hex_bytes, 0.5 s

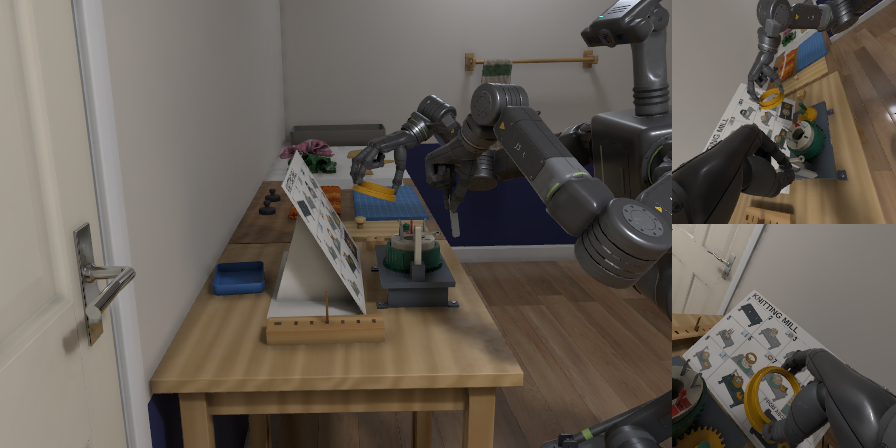R 86 292 1399, -29 94 -19, -89 -34 -31, 78, tips 15 1 124, 24 94 126, 5 94 125, -10 43 56, -22 42 51. L 208 278 1145, -11 99 3, 46 7 -89, 0, tips 16 -40 124, 17 -54 126, 7 -45 63, -10 -43 56, -22 -42 51. Base. Camera 498, -1 26 96, 100 2 0

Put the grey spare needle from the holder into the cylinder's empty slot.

7FF8038048008008005828008008008008008008008008008008008008008008009166DE737834800C6AFFF800800800800800800800800800800800800800800800800800800
